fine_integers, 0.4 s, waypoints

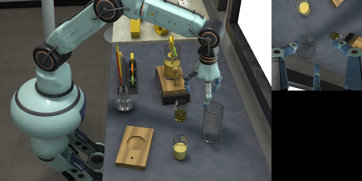R 548 -240 204, -2 1 -100, 0 100 1, 94, tips 0 -56 146, 47 27 147, -47 27 147. Base. Camera 306 -1176 997, 0 78 -63, 100 -3 -4
54819,-24028,20382,21,-31244,-115,9375,0,-5559,14647,4727,2714,14674,-4729,2713,14674,0,0,0

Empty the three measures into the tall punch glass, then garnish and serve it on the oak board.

58225,-26057,19632,27,-31366,-192,9404,0,-5507,14689,4812,2749,14684,-4812,2749,14684,-12,-6,-1
